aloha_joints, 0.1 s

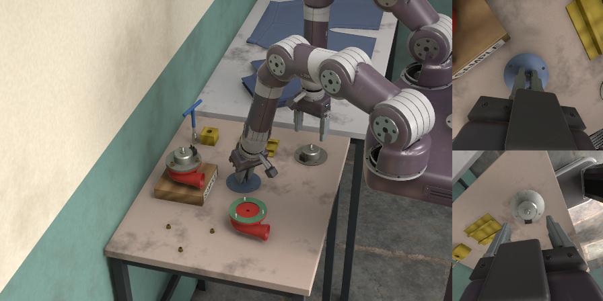R joints 6 45 28 108 84 0 16, 367 -222 93, -1 0 -100, -96 27 1, 76. L joints -24 72 14 78 -45 -7 32, 508 -35 25, 29 -23 -93, -62 -78 0, 14. Torso joints 837. Base. Camera -92 1430 1269, 33 -74 -59, -92 -39 -3
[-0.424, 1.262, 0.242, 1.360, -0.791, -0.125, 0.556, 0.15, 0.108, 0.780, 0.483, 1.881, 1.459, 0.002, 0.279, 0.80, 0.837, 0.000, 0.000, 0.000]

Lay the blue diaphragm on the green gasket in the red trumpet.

[-0.427, 1.129, 0.282, 1.448, -0.751, -0.114, 0.544, 0.08, 0.108, 0.774, 0.493, 1.877, 1.459, 0.002, 0.279, 0.80, 0.838, 0.000, 0.000, 0.000]
